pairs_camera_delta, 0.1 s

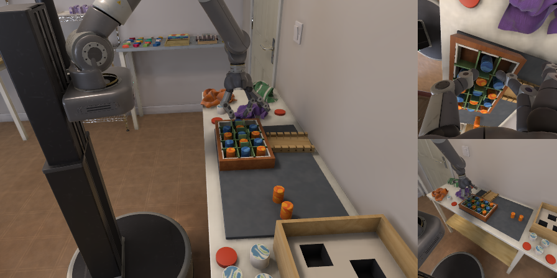R 126 -111 1155, 7 89 44, 96 -19 23, 37, tips 0 -31 176, 30 115 164, 0 29 178, -30 117 163. Camera 1453, -4 -85 -53

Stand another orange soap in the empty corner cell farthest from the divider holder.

position x=+5 y=+5 z=-33 rotation rx=-0.1 ry=+0.0 rz=+0.2 grip=+4 thumb thumb_x=+0 thumb_y=-2 thumb_z=+0 index index_x=+0 index_y=+9 index_z=-7 middle middle_x=+0 middle_y=+3 middle_z=+0 ring ring_x=+0 ring_y=+6 ring_z=-6
